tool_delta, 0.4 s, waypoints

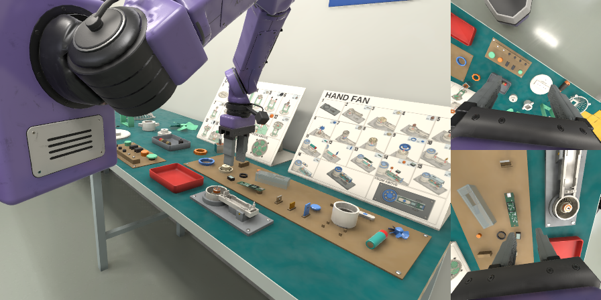R 43 260 730, 0 100 -1, -67 -1 -75, 40. L -405 13 970, 0 100 0, -91 0 42, 94. Base. Camera 342, 2 31 95, 100 -6 0

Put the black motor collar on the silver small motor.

R477424537501500491500 L501500500 B500500500
